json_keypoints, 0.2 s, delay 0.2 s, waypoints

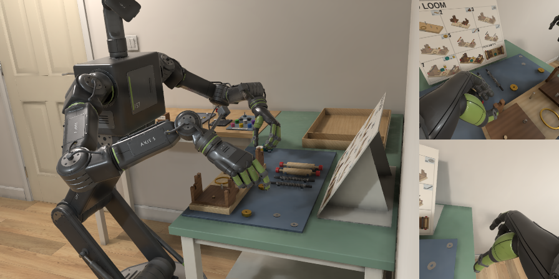R 597 -301 157, 32 25 -91, 88 -44 19, 51, tips 15 -1 126, 15 87 121, 6 44 75, -10 40 66, -21 39 60. L 481 111 115, -14 -56 -82, -98 22 2, 24, tips 15 -27 124, 21 -66 125, 4 -66 125, -13 -67 122, -27 -69 109. Base. Camera 927 -1214 608, -41 85 -31, 91 41 -9
{"right": {"points": [558.6, -330.5, 266.6, 565.9, -285.2, 150.2, 628.2, -316.3, 163.6], "thumb": [15.2, -0.7, 125.5], "index": [15.0, 86.7, 121.1], "middle": [6.3, 43.7, 74.8], "ring": [-9.7, 40.1, 66.1], "little": [-20.9, 39.1, 60.1]}, "left": {"points": [498.1, 178.5, 212.7, 459.5, 116.0, 115.3, 502.7, 106.3, 114.5], "thumb": [15.0, -27.0, 124.4], "index": [20.9, -66.0, 125.0], "middle": [4.3, -66.4, 125.5], "ring": [-12.6, -67.0, 121.8], "little": [-27.1, -68.6, 109.5]}, "base": [0.0, 0.0, 0.000]}

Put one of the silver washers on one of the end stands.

{"right": {"points": [594.1, -293.7, 236.5, 597.0, -261.0, 117.8, 646.1, -286.2, 125.1], "thumb": [15.4, 7.8, 118.3], "index": [16.9, 68.4, 107.2], "middle": [6.3, 43.6, 74.6], "ring": [-9.7, 40.1, 66.7], "little": [-20.7, 39.1, 59.9]}, "left": {"points": [513.7, 190.0, 258.8, 483.1, 150.9, 147.3, 524.0, 134.5, 150.6], "thumb": [15.0, -26.3, 124.2], "index": [20.9, -66.5, 125.0], "middle": [4.4, -67.1, 124.9], "ring": [-12.5, -66.3, 121.7], "little": [-27.1, -68.8, 109.5]}, "base": [0.2, -0.9, 0.000]}
